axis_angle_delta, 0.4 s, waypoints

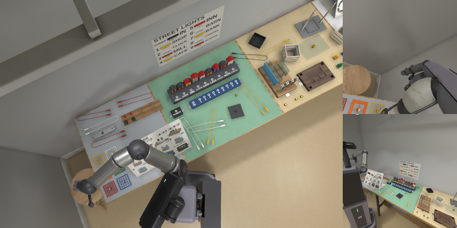R 546 -41 371, 0 0 -100, 100 0 0, 61, tips 13 -11 103, 13 89 104, 5 36 63, -8 33 56. Base. Camera -29 -100 1687, 10 -26 -96, -99 -6 -9

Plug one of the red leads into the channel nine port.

position: 0.2 0.0 -0.1; rotation: 0.01 1.00 -0.01 0.1; gripper: 6.1; thumb: 0.0 0.0 0.0; index: 0.1 0.0 0.0; middle: 0.0 0.0 0.0; ring: 0.0 0.0 0.0
base: 11.9 1.0 -0.3
